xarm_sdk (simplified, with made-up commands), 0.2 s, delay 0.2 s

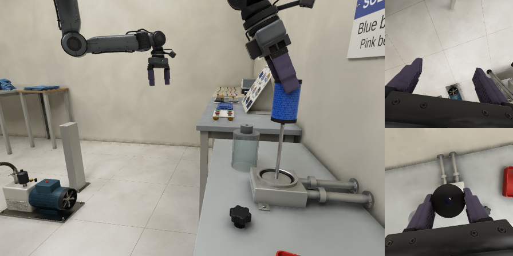R 453 -534 264, 37 -26 -89, -57 -82 0, 53. L 409 220 220, 1 -5 -100, -90 -43 1, 94. Base. Camera 67 -870 297, 42 87 -27, 90 -43 0
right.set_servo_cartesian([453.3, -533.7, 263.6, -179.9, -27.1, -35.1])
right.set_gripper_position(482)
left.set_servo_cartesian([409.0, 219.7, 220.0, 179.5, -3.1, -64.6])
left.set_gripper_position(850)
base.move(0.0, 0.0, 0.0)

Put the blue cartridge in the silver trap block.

right.set_servo_cartesian([453.1, -533.9, 214.7, -179.9, -27.2, -35.1])
right.set_gripper_position(393)
left.set_servo_cartesian([408.9, 219.6, 220.0, 179.5, -3.1, -64.6])
